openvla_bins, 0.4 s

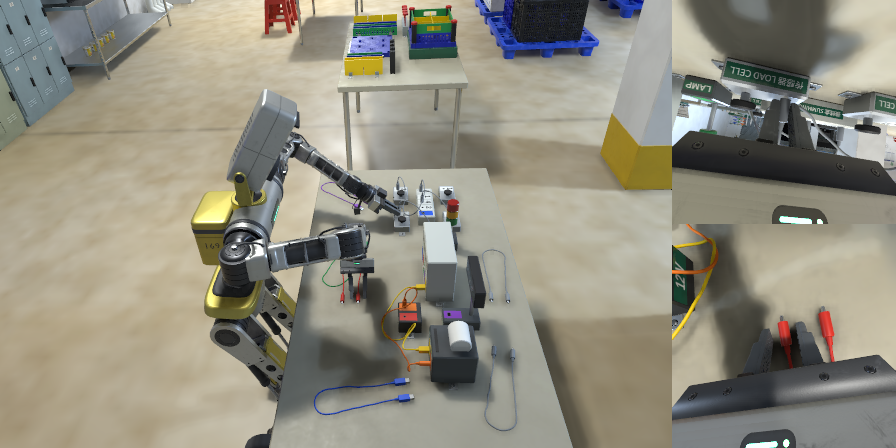R 74 235 1661, 3 100 -2, -100 3 7, 32. L 237 -51 1966, 84 47 27, 8 -61 79, 13. Base. Camera 1208, -7 -80 -60

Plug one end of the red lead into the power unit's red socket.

128 129 128 129 128 128 0 128 128 128 128 128 128 0 128 128 128
